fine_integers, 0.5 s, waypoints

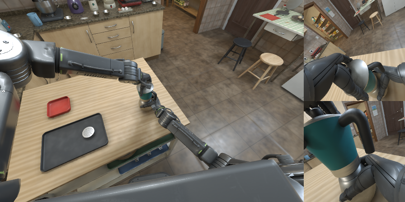R 545 -37 40, 49 76 -42, 84 -54 1, 77, tips 14 -10 103, 18 77 105, 4 83 106, -10 85 102, -22 81 89. L 539 -41 157, 0 0 -100, -84 54 0, 81, tips 13 10 103, 18 -88 104, 3 -82 106, -11 -79 103, -24 -80 89. Base. Camera 125 -11 621, 57 -9 -81, -15 -99 0
54493,-3652,3980,-19989,-11117,-12912,7700,1396,-982,10338,1838,7675,10545,404,8281,10565,-955,8466,10214,-2243,8106,8929,53869,-4141,15687,15024,-27566,52,8060,1258,974,10304,1834,-8788,10434,331,-8238,10575,-1088,-7880,10257,-2353,-7984,8948,0,0,0

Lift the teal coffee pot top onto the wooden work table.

54465,-3624,3614,-20006,-11027,-12825,6190,1003,2428,10640,1676,5285,10341,357,6801,10524,-857,7698,10307,-2220,7869,9043,53956,-4183,17275,15004,-27575,42,6765,1374,-2649,10590,1714,-6704,10786,411,-6734,10463,-1055,-7508,10296,-2355,-7989,8945,3,1,4
